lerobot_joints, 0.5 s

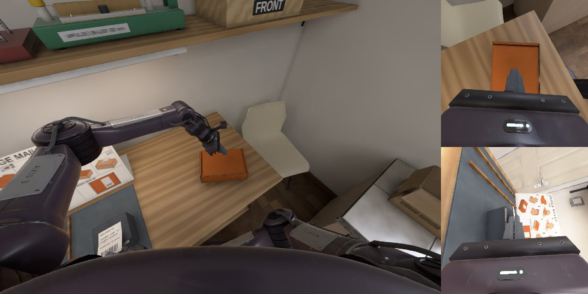R joints 28 -5 -115 86 27 -19 -45, 146 356 115, 18 95 -24, 29 19 94, 0. L joints 79 27 -95 80 -51 11 55, 541 -18 145, 2 -55 -83, -100 -3 0, 0. Torso joints 800. Base. Head 0 52. Camera 130 3 705, 62 0 -79, 0 -100 0
{"right_j1.pos": 27.8, "right_j2.pos": -5.4, "right_j3.pos": -114.8, "right_j4.pos": 85.7, "right_j5.pos": 27.0, "right_j6.pos": -19.0, "right_j7.pos": -45.0, "right_grip.pos": 0, "left_j1.pos": 79.0, "left_j2.pos": 26.7, "left_j3.pos": -95.0, "left_j4.pos": 79.7, "left_j5.pos": -51.2, "left_j6.pos": 11.5, "left_j7.pos": 55.2, "left_grip.pos": 0, "t1.pos": 800.3, "forward.pos": 0.0, "left.pos": 0.0, "turn_left.pos": 0.0, "pan.pos": -0.1, "tilt.pos": 51.6}

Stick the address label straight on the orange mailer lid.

{"right_j1.pos": 33.3, "right_j2.pos": 3.8, "right_j3.pos": -112.0, "right_j4.pos": 101.4, "right_j5.pos": 24.7, "right_j6.pos": -24.2, "right_j7.pos": -46.0, "right_grip.pos": 0, "left_j1.pos": 81.2, "left_j2.pos": 22.4, "left_j3.pos": -93.8, "left_j4.pos": 72.9, "left_j5.pos": -53.4, "left_j6.pos": 13.5, "left_j7.pos": 56.2, "left_grip.pos": 0, "t1.pos": 800.5, "forward.pos": 0.1, "left.pos": 0.2, "turn_left.pos": 0.0, "pan.pos": -0.1, "tilt.pos": 51.6}
